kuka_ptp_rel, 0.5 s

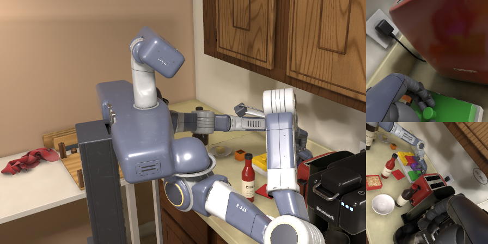R joints 64 93 -38 115 110 -98 14, 349 -180 416, 0 0 -100, 69 72 0, 22, tips 15 29 124, 24 65 125, 6 66 125, -10 40 66, -21 39 59. L joints 30 71 -80 32 95 -47 -38, 703 270 63, 0 -3 -100, -88 48 -1, 18, tips 14 -31 123, 24 -64 125, 6 -65 125, -10 -43 56, -22 -42 51. Torso joints 718. Base. Camera -173 -1075 971, 25 89 -39, 96 -29 -5

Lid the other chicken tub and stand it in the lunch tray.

R: PTP_REL {A1 0.10, A2 -0.02, A3 0.11, A4 0.11, A5 0.09, A6 -0.03, A7 0.05}
R: GRIP(21.9)
L: PTP_REL {A1 2.26, A2 2.04, A3 0.31, A4 4.21, A5 -0.72, A6 -3.24, A7 1.19}
L: GRIP(22.1)
L: SET_thumb({thumb_x 0.8, thumb_y -2.1, thumb_z -0.2})
L: SET_index({index_x -0.1, index_y 0.4, index_z -0.1})
L: SET_middle({middle_x 0.0, middle_y 1.6, middle_z 0.0})
L: SET_ring({ring_x 0.1, ring_y 3.2, ring_z 3.2})
L: SET_little({little_x 0.6, little_y 3.0, little_z 3.0})
